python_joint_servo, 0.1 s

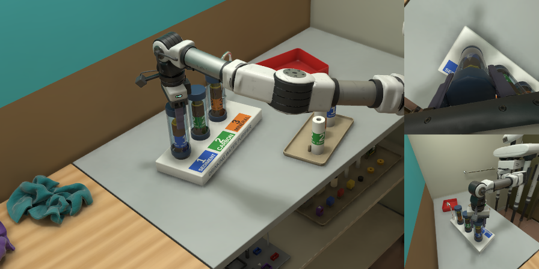R joints -63 103 95 60 77 91 -60, 793 348 1020, 1 0 -100, 89 -45 1, 58. Torso joints 667. Base. Camera -278 1194 1949, 61 -53 -59, -70 -71 -8
arm.servo_j([-1.092, 1.793, 1.663, 1.050, 1.335, 1.594, -1.052])
arm.gripper.move(0.058)
torso.move(0.667)
base.move(0.000, 0.000, 0.000)

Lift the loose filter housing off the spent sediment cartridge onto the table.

arm.servo_j([-1.087, 1.809, 1.689, 1.045, 1.306, 1.580, -1.534])
arm.gripper.move(0.048)
